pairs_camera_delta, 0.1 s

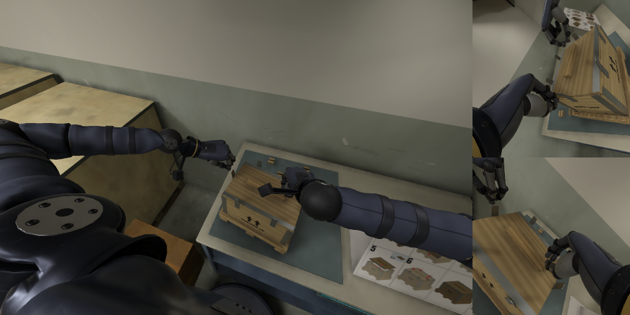R 157 103 554, -1 56 83, 14 -82 56, 2, tips 16 41 122, 23 58 124, 6 57 123, -10 41 65, -21 39 58. L -34 32 639, 29 45 84, -95 22 21, 0, tips 15 -43 124, 24 -51 125, 6 -51 125, -10 -41 61, -22 -41 55. Base. Camera 734, 0 -67 -74

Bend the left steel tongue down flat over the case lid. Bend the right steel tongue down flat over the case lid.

R: position x=+20 y=+7 z=-9 rotation rx=+3.0 ry=-3.3 rz=-7.7 grip=-2 thumb thumb_x=+0 thumb_y=+0 thumb_z=+0 index index_x=+0 index_y=+0 index_z=+1 middle middle_x=+0 middle_y=-1 middle_z=+0 ring ring_x=+0 ring_y=+0 ring_z=+0 little little_x=+1 little_y=+0 little_z=+0 | L: position x=+0 y=+6 z=+5 thumb thumb_x=+0 thumb_y=-4 thumb_z=-1 index index_x=-1 index_y=+3 index_z=-1 middle middle_x=+0 middle_y=+2 middle_z=-1 ring ring_x=+0 ring_y=+0 ring_z=+0 little little_x=+0 little_y=+0 little_z=+0 | base forward=+0 left=+0 turn_left=+0.0
